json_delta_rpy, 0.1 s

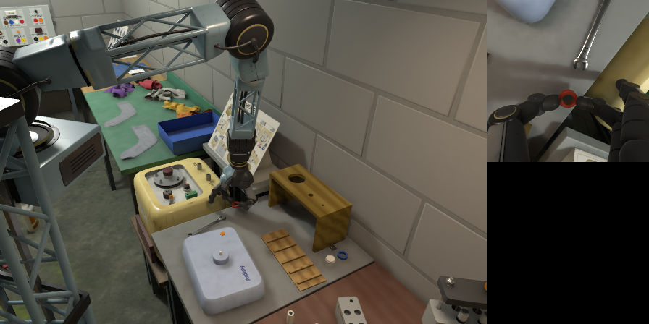R 582 -378 41, 1 6 -100, 31 95 6, 26, tips 0 -25 158, 30 95 176, 0 23 161, -30 98 175. Camera -456 -644 878, 83 19 -52, 23 -97 0

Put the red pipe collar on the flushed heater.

{"arm": {"position": {"x": 0.3, "y": 1.4, "z": -0.1}, "grip": 0.07}}
